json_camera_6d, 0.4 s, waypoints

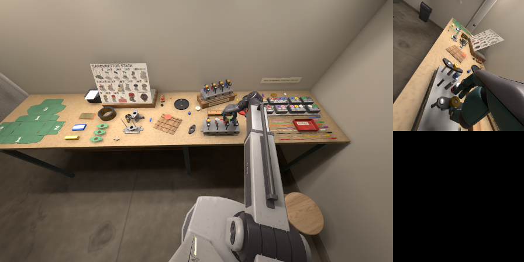R 218 -83 914, 0 58 82, -94 -27 19, 28, tips 15 26 122, 24 69 123, 6 69 123, -8 31 78, -18 32 70. Base. Camera 1679, 0 -58 -82
{"arm": {"position": [0.218, -0.083, 0.914], "rotation": [-0.328, 0.772, -0.544, -0.945, -0.270, 0.187], "gripper": 0.028, "thumb": [0.015, 0.026, 0.122], "index": [0.024, 0.069, 0.123], "middle": [0.006, 0.069, 0.123], "ring": [-0.008, 0.031, 0.078], "little": [-0.018, 0.032, 0.070]}, "base": [0.000, 0.000, 0.000]}

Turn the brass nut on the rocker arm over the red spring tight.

{"arm": {"position": [0.218, -0.083, 0.915], "rotation": [0.451, 0.727, -0.518, -0.892, 0.360, -0.272], "gripper": 0.028, "thumb": [0.014, 0.026, 0.122], "index": [0.024, 0.069, 0.123], "middle": [0.006, 0.069, 0.122], "ring": [-0.008, 0.031, 0.078], "little": [-0.018, 0.033, 0.071]}, "base": [0.000, 0.000, 0.000]}
